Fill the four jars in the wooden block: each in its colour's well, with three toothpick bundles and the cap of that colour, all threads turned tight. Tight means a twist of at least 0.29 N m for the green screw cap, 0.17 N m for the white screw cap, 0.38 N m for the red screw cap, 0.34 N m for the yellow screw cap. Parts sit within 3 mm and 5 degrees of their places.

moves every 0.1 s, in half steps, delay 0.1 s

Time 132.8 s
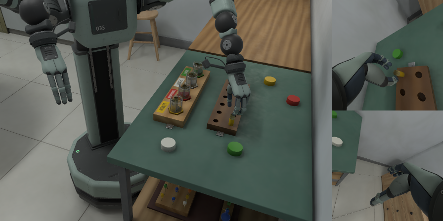C537 R435608414500600501548501412081t513490603i518589604m503590605r489590602e361548462 L559644442500600501469499595032t513483605i520438605m505438605r491466555e543558525

hold
hold
L500506500t500497500i500502500m500502500
L500512500t500494500i500505500m500505500
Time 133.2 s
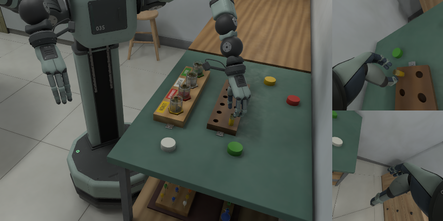C537 R435608415500600500548501412081t513490603i518589604m503590605r489590602e361548462 L559644442500600501469499595032t513483605i520438605m505438605r491466555e543558524

L500514500i500505500m500505500
L498514501t500495500i500505500m500506500
L500512503t500495500i500505500m500506500
L500506503t500495500i500505500m500506500
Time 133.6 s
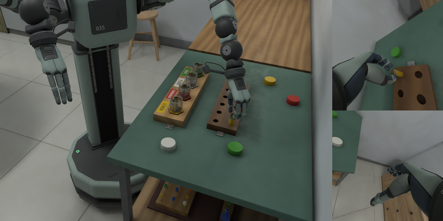C537 R435608415500600501548501412081t513490603i518589604m503590605r489590602e361548462 L559648441500600501469499595019t513477605i520444605m505445606r491466555e543560523

L500502503t500495500i500505500m500506500
Lt500495500i500505500m500506500
Lt500500499m500501500
L500498503t500495498i499502499m500502498
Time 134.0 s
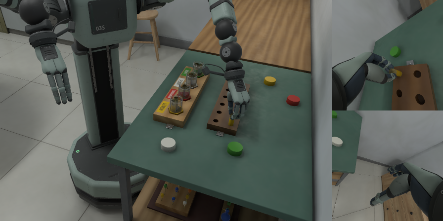C537 R435608415500600501548501412081t513490603i518589604m503590605r489590602e361548462 L559648442500600501469499595011t513474605i520449606m505451606r491466555e543560523

L500482503t500494498r500500498
L497460502t500492498m500502499
L485434506498506501500t500493499i500503500r500500497e495468521
L465418513500512500500t500494499i500503499e494458532
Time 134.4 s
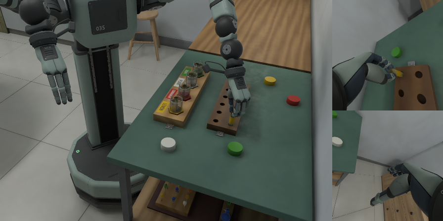C537 R435608415500600501548501412081t513490603i518589604m503590605r489590602e361548462 L559643442500600501469499595010t513473604i520449605m505450605r491466553e543556526

L438418523500520500500e490450540
L411430534500530500500
L391452541500538500500
L383474544501540502500
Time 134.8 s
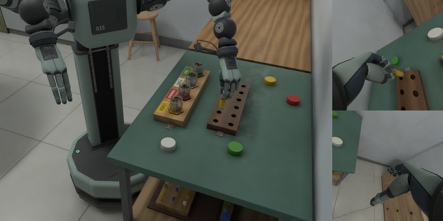C537 R435608415500600501548501412081t513490603i518589604m503590605r489590602e361548462 L544628447500600500486500599010t512473605i520449605m505450606r491466552e540545535

L383492544501540502500
L389502542500538500500t501495499m500504499r500499499
L415504533500528500500
L444504522501518502500
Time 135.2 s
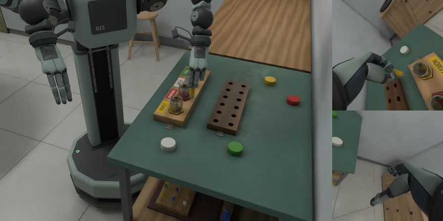C537 R435608415500600501548501412081t513490603i518589604m503590605r489590602e362548462 L520626455501600501514499599010t513473605i520449605m505450606r491466551e538541538

L473502510501510502500
L492500506
hold
hold
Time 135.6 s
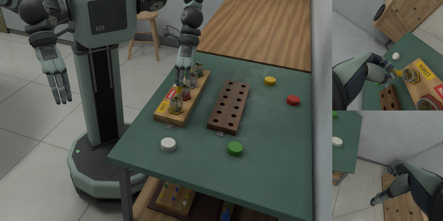C537 R435608415500600501548501412081t513490603i518589604m503590605r489590602e362548462 L515627457500600501520499598010t513473605i520449605m506451606r491465551e538541538

hold
hold
L500506500500500497500
L502514499502500496500
L501520502
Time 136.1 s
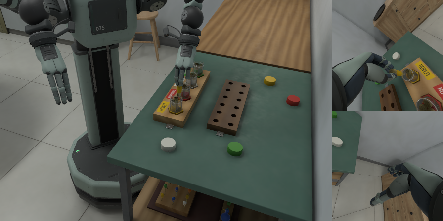C537 R435608415500600501548501412081t513490603i518589604m503590605r489590602e362548462 L515628457501600502520498598010t513473605i520449605m506451606r491465551e537541537

L501522502
L500524503
L500528503
L500534503499500498500
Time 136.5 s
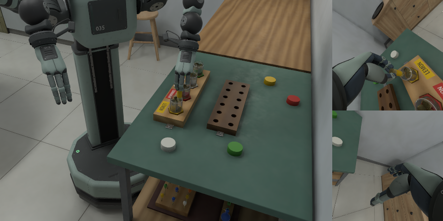C537 R435608415500600501548501412081t513490603i518589604m503590605r489590602e362548462 L515633457502600502520498598010t513473605i520449605m506451606r491465551e538543534

L498536504498500497500
L499530506498500497500
L499522506499500496500
hold
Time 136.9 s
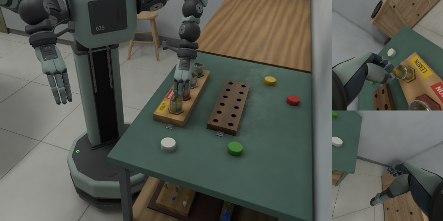C537 R435608415500600501548501412081t513490603i518589604m503590605r489590602e362548462 L515640457504600501520498598010t513473605i520449605m506451606r491465551e538546531

L500502503499500498500
hold
hold
hold
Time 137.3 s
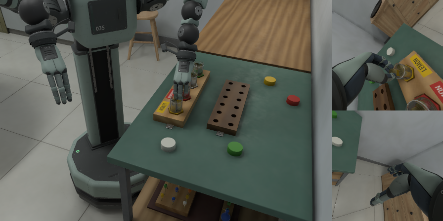C537 R435608415500600501548501412081t513490603i518589604m503590605r489590602e362548462 L515641457505600501520498598010t513473605i520449605m506451606r491465551e538546531

Lt500496499i500502500m500502499
L498500501500498500500t500499500i500501500m500501500
Lt500501500i500499500m500499500
hold
Lt500501500i500499500m500499500
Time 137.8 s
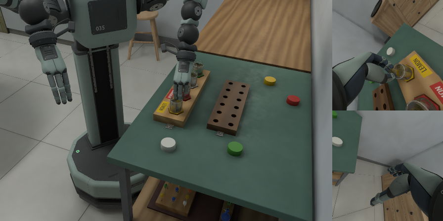C537 R435608415500600501548501412081t513490603i518589604m503590605r489590602e362548462 L515641457505600501519498598012t513474605i520448606m506450606r491465551e538546531

Lt500501500i500498500m500499500
L500496503t500504500i500496500m500496500
L502490503t500506500i500493500m500492500r500501502
L505478504t500508500i500490500m500490500r500501503
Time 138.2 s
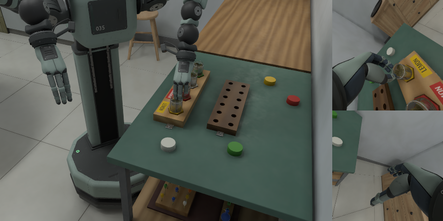C537 R435608415500600501548501412081t513490603i518589604m503590605r489590602e362548462 L515641457505600501519498598018t513477605i520445605m506447606r491465551e538545531

L511470504500496500500t500509499i500489500m500489499r500501503e506492518
L538482512498488501500t500510499i500489500m500489499r500500502e516500525
L571500519498478501500t500511500i500489500m500489500r500500502e528510531
L601516525498470501500t500512500i500489500m500489500
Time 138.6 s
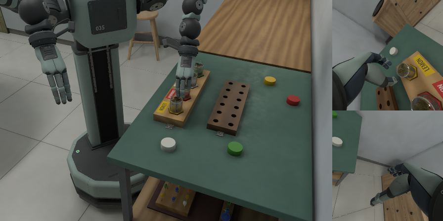C537 R434608415500600501548501412081t513490603i518589604m503590605r489590602e362548462 L521637459505600501514499599042t513488604i520432606m506433605r491466554e541545537

L617522528498464501500t500509500i499492500m500491500
L624524530498462501500
L624522533498462501500i500499500
L623520531498462501500
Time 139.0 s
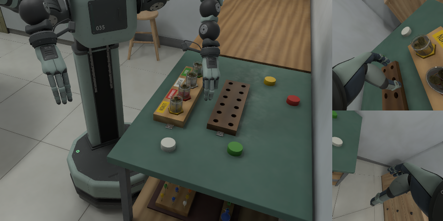C537 R435608415500600501548501412081t513490603i518589604m503590605r489590602e362548462 L545641464503600501488500599062t513498605i520422606m506423605r491466556e548550545

L624518530498460501500t500501500
L624516530500460500500e521530519
L624514530500462500500
L623514529498462501500
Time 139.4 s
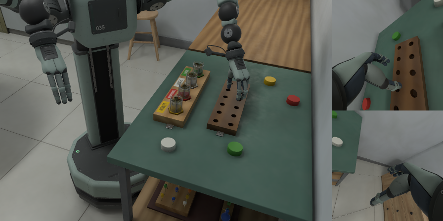C537 R435608415500600501548501412081t513490603i518589604m503590605r489590602e362548462 L571645471502600501460500592063t513499605i520423606m506423605r491466556e553556550

L623512529498462501500
L623512531500462500500
L623510531500460500500
L624508530500460500500
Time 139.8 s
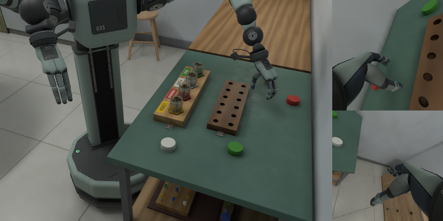C537 R435608415500600500548501412081t513490603i518589604m503590605r489590602e362548462 L598648477500600501436499577063t513499605i520423606m506423605r491466556e556562548

L620506528500462500500
L609508527500466500500
L593512521500470500500
L558522515499482498500
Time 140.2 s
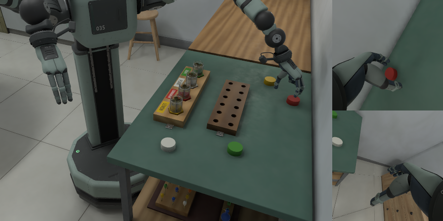C537 R435608415500600500548501412081t513490603i518589604m503590605r489590602e361548462 L622651483499600501418498558063t513499605i520423606m506423605r491466556e557572540

L523528508499492498500
L505518504
hold
hold
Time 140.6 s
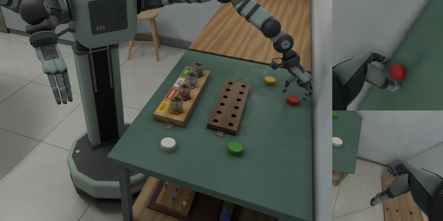C537 R435608415500600500548501412081t513490603i518589604m503590605r489590602e361548462 L628655484499600501415499553063t513499605i520423606m506423605r491466556e557577538

hold
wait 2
L498506501t500497500i500502500m500504500
L498512501t500496500i500503500m500505500
L497518500t500496500i500503500m500505500
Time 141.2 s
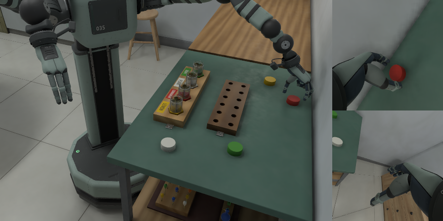C537 R435608415500600500548501412081t513490603i518589604m503590605r489590602e361548462 L628656484499600501415499553060t513498605i520424606m506425605r491466556e557578538

L497518500t500496500i500504500m500505500
L498516501t500496500m500505500
L498512501t500496500i500504500m500505500
L497508502t500496500i500504500m500505500
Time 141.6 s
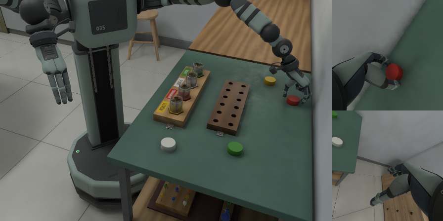C537 R435608415500600501548501412081t513490603i518589604m503590605r489590602e361548462 L628660483499600501415499553050t513493605i520428606m506431605r491466556e557580537

L497504502t500496500i500504500m500505500
Lt500496500i500504500m500505500
L498500501t500501500i500505500m499500500
Li500505500m500499500
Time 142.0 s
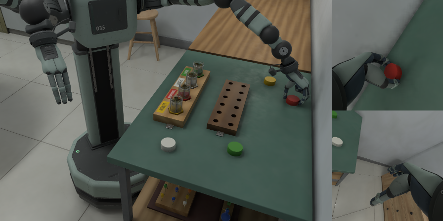C537 R435608415500600500548501412081t513490603i518589604m503590605r489590602e361548462 L628661483499600501415499553044t513491605i520433606m506435606r491466556e558581537

L497498502i500506500
L497480502t500498500i500501500m500501500
L490462503499498498500t501485498i499506498m500507498r500500499
L460448500499486498500t502471494i499511497m499513496r500500497
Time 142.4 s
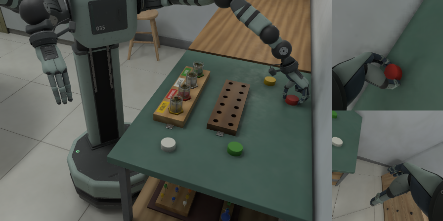C537 R435608415499600501548501412081t513490603i518589604m503590605r489590602e361548462 L628659483499600501415499553043t513492605i520436606m505435605r491466556e557578538

L427444499500474500500t503465491i498517496m499516495e490430520
L400440496500466500500r500500498e483428515
L386440497500460500500t503466490i498519495m500518494r500500498e475432503
L379446497500458500500r500500498
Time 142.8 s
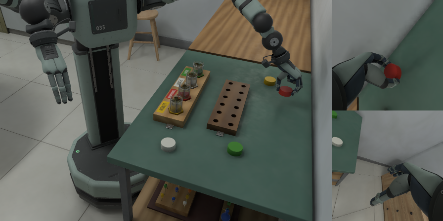C537 R435608415500600500548501412081t513490603i518589604m503590605r489590602e361548462 L612648483500600500406500535039t513489605i520437605m504436605r491466553e554562542

L376454497501456502500r500500498
L373470496501454502500
L370484496503452500500r500499498
L368492496503452500500e438474419
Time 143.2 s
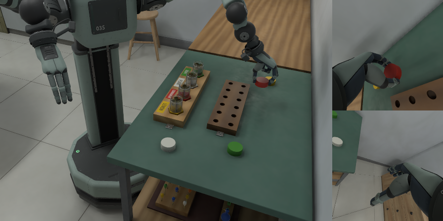C537 R435608415500600500548501412081t513490603i518589604m503590605r489590602e362548462 L586640482500600499400500504039t513489605i520437605m505437605r491466550e546553534

L365496495501452502500e415466411
L365498495500450500500t502465489r500499498e393462412
L366498497500450500500e381468419
L367498498501452502500e386478433
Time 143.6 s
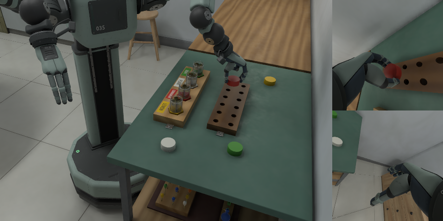C537 R435608415500600501548501412081t513490603i518589604m503590605r489590602e362548462 L559639480501600500405501469039t513489605i520437605m505436605r491465548e526546517

L370498499501452502500e400492445
L372500498500452503500e408498456
L380500496500456503500e422506465
L409498498501466502500
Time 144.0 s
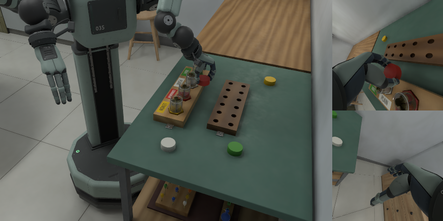C537 R434608415500600501548501412081t513490603i518589604m503590605r489590602e362548462 L529638479501600500423501436039t512489605i520437605m505436605r491465547e506544508

L440500499501478502500
L471500501t503469491i498517496m500516495r500499499
L490500503498496501500t502475495i498513498m500513497
L500500503
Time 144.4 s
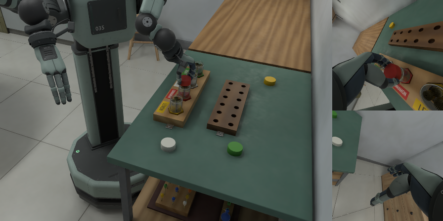C537 R434608414500600501548501412081t513490603i518589604m503590605r489590602e362548462 L521638479501600500430501429039t512489604i521437605m505436605r491464547e503545506

hold
Lt503475494i498514497
hold
L502500503
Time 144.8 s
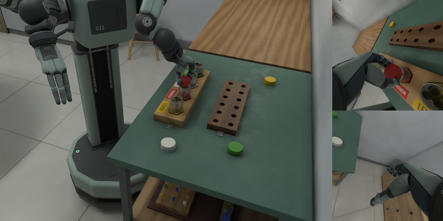C537 R434608415500600501548501412081t513490603i518589604m503590605r489590602e362548462 L521638479501600500430500428039t513489604i520437606m505437605r491464546e503545506

hold
hold
hold
L506500505503500500500
L508500507
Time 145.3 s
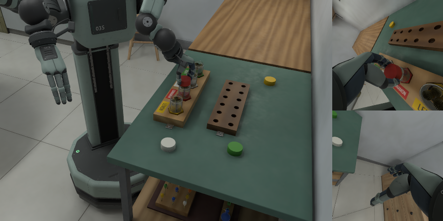C537 R434608415500600501548501412081t513490603i518589604m503590605r489590602e362548462 L521638479501600500430501428039t513489604i520437606m505437605r491464546e503545506

L506502505501494502500
L502504503500484500500
L500506503500472500500e493514488
L500508503500462500500
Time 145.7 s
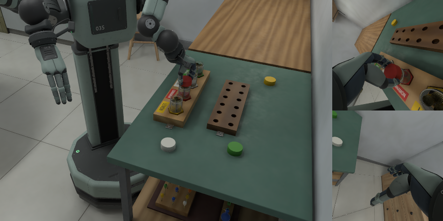C537 R435608415500600501548501412081t513490603i518589604m503590605r489590602e362548462 L522639479500600501438501421039t513489604i520437606m505437605r491464546e503547505

L501506504500452500500
L501506504500446500500e507522485
L501506504500444500500
L500504503500444500500t501474494i499513497
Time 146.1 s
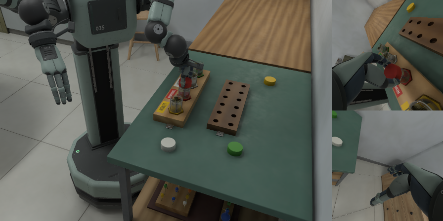C537 R435608414500600501548501412081t513490603i518589604m503590605r489590602e362548462 L522640480500600501472501404039t513489604i520437606m505437605r491464546e505551503

L500506503500450500500
L500508503500460500500
L500508503500476500500
L501508504500496500500
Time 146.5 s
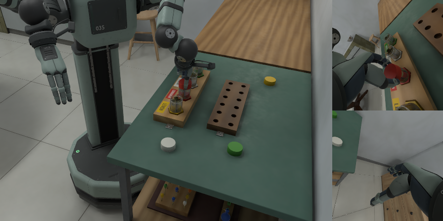C537 R435608415500600501548501412081t513490603i518589604m503590605r489590602e361548462 L522642479500600502501502400039t513489604i520437606m505437605r491464546e510555501

L501506504498534501500
L501504504498568501500
L502502503500592500500t502473494i498514497
L502502503500604500500t502474494i498513497
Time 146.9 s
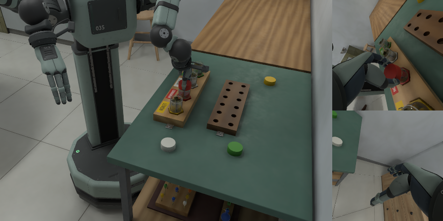C537 R434608415500600501548501412081t513490603i518589604m503590605r489590602e361548462 L522643480500600501460501408039t513489604i520438606m505437605r491464546e505551502

L502502503500610500500t502471493i498514496m499514495
L504502502498612501500t502467491i498516496m499515495
L502502503500612500500t502464489i498518495m500516494
L502502503500610500500
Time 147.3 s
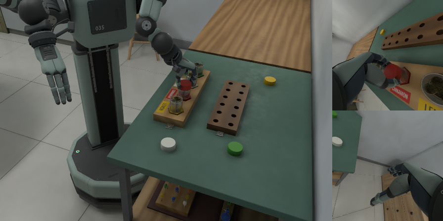C537 R434608415500600501548501412081t513490603i518589604m503590605r489590602e362548462 L522643479500600501406501465039t514490604i519438605m505438605r491464546e499541509

L501502502500610500500
L501502502498610501500
L502502503498612501500
L501502504498610501500
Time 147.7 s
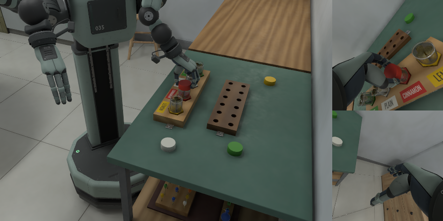C537 R434608415500600501548501412081t513490603i518589604m503590605r489590602e362548462 L522643479501600501410500544039t514489604i520438605m505437605r491464546e503534517

L501502504500598500500e609496561
L502502503500586500500
L502502503500580500500
L501502504500578500500t500465489
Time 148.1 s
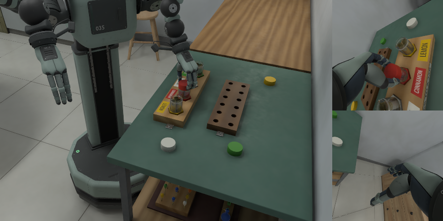C537 R435608415500600501548501412081t513490603i518589604m503590605r489590602e362548462 L522643479501600500456500590039t514489604i520437605m505437605r491464546e526535532

L501502504500580500500
L501502504501584502500e586548576
L502502503501594502500
L502502503501604502500
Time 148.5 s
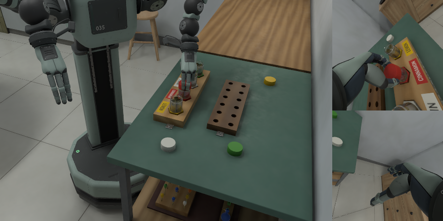C537 R435608415500600500548501412081t513490603i518589604m503590605r489590602e362548462 L521644479501600500516500599039t512489604i520437605m505437605r491464546e544543547

L502502503500610503500
L502502503501612502500
L501502504501612502500
L501502504501612502500
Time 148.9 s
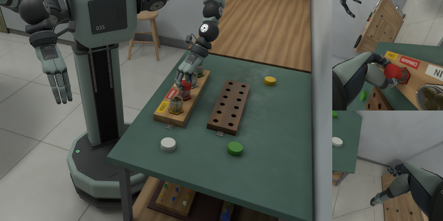C537 R435608415500600500548501412081t513490603i518589604m503590605r489590602e362548462 L521644479500600500582500557039t512489604i520437605m505437605r491464546e546548543

L502502503500612500500
L502502503500608500500
L502502503500598500500
L502502503503576500500
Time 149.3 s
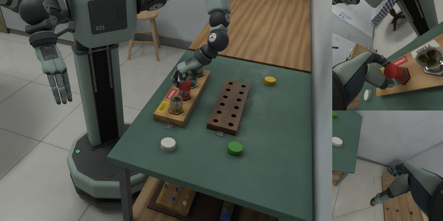C537 R435608415500600500548501412081t513490603i518589604m503590605r489590602e362548462 L521644479499600500599501484039t512489604i520437605m505437605r491464546e538549526

L502502503503540500500
hold
hold
hold
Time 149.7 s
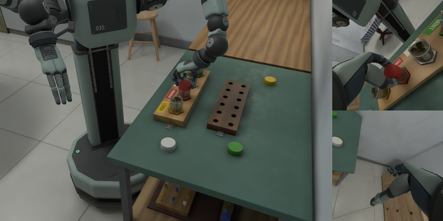C537 R435608415500600500548501412081t513490603i518589604m503590605r489590602e362548462 L521644480499600501594501466039t512489604i520437605m505437605r491464546e534549521

L501498502500500500500t502478496i499511498m500511497
Lt501496500i500502500m500502500
Lt500501500i500499500m500499500
hold
Li500499500
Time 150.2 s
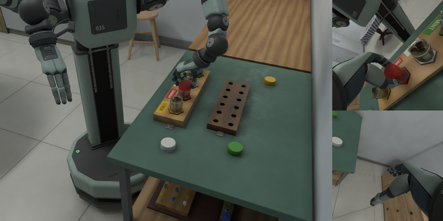C537 R435608415500600501548501412081t513490603i518589604m503590605r489590602e361548462 L521644479499600500594501466043t512491604i520436606m505435605r491464546e534549521

L500498503499494498500t500500499m500499500
L500498503499466498500t500503500i500496500m500496500
L500500503500434500500t500506500i499492500m500492500r500502504
L502500503501410502500i500492500r500501504
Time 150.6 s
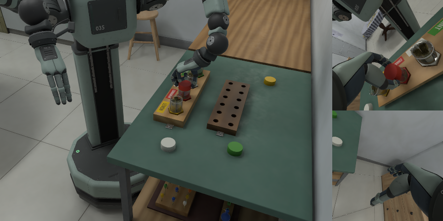C537 R434608414500600501548501412081t513490603i518589604m503590605r489590602e361548462 L521644479499600500599501490050t512494604i520431606m506431605r491464547e538548527

L501498502500398500500t501501500i500496500m500496500r500500505e550502585
L500498500500392500500m500499500r500501505
L500498500500390500500r500501504
L500498500500390500500r500501503
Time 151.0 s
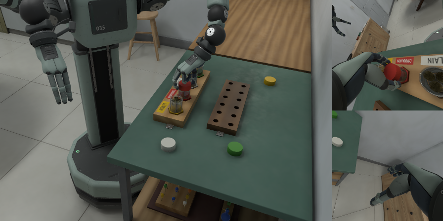C537 R435608415500600500548501412081t513490603i518589604m503590605r489590602e362548462 L521644479499600500579500562055t513495604i520427606m506427605r491466554e547548545

L500498500500390500500
L502498499502390499500
L502498499502392499500
L502498499499402498500
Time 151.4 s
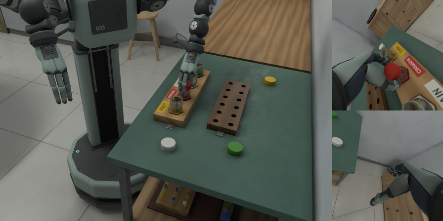C537 R435608415500600500548501412081t513490603i518589604m503590605r489590602e362548462 L521644479500600501511499599055t513495604i520427606m506427605r491466555e543542547

L502500499499412498500
L500498500499418498500
L501498502500418500500
L501498502498418501500e383482415
